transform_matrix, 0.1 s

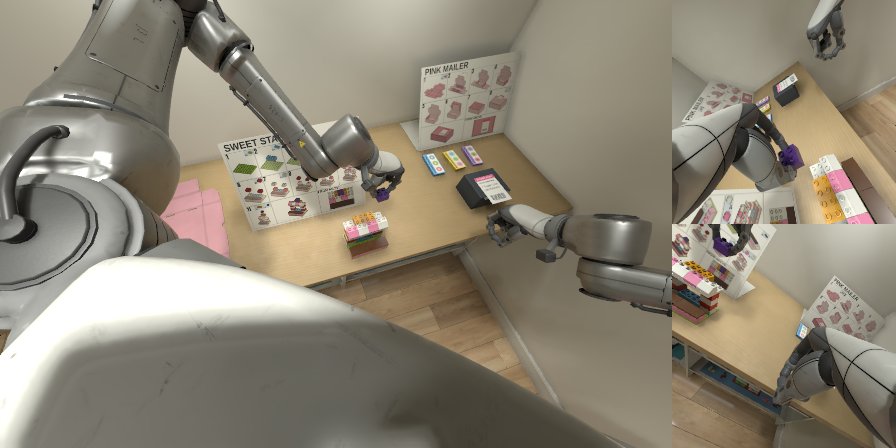R 532 -254 162, -1 0 -100, 78 63 0, 0, tips 19 45 122, 19 59 123, 7 47 73, -11 45 66. L 519 64 206, 0 1 -100, -75 66 0, 14, tips 15 -30 134, 18 -71 135, 7 -49 67, -11 -47 60. Base. Head 24 61. Camera 117 22 721, 44 20 -88, 41 -91 0
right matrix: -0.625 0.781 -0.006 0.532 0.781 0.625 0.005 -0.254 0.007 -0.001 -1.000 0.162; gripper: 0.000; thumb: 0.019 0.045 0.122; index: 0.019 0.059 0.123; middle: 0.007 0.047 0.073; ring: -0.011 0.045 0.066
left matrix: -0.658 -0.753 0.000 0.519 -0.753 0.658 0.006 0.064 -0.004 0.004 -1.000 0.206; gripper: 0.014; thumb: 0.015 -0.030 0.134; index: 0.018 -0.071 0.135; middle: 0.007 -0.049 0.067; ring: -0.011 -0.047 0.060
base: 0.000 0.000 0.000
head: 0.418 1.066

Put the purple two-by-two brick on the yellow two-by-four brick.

right matrix: -0.625 0.780 -0.005 0.531 0.780 0.625 0.003 -0.252 0.005 -0.001 -1.000 0.163; thumb: 0.019 0.047 0.121; index: 0.020 0.058 0.123
left matrix: -0.726 -0.688 -0.007 0.483 -0.688 0.726 -0.001 0.088 0.006 0.005 -1.000 0.188; gripper: 0.000; thumb: 0.017 -0.057 0.125; index: 0.021 -0.044 0.125; middle: 0.007 -0.048 0.068
head: 0.417 1.066
